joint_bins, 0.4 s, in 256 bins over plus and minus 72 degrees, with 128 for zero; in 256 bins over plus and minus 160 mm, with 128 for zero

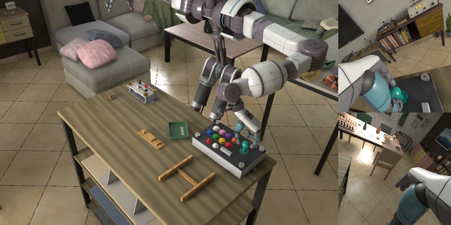R joints 116 98 -63 138 -98 99 -119, 420 -459 1312, -1 0 -100, 90 -44 -1, 119, tips 21 -14 152, 30 130 154, 6 130 155. L joints 99 83 -92 103 59 -105 133, 528 680 1007, 0 0 -100, 39 -92 0, 22, tips 21 -28 153, 22 -88 155, 8 -54 92. Torso joints 519. Base. Camera 1390 1165 1862, -52 -61 -60, -76 65 0

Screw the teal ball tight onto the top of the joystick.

128 128 128 128 128 128 128 255 128 128 128 128 128 128 128 128 128 128 128 128 128 128 128 128 48 128 128 128 128 128 128 128 128 128 128 128 128 128
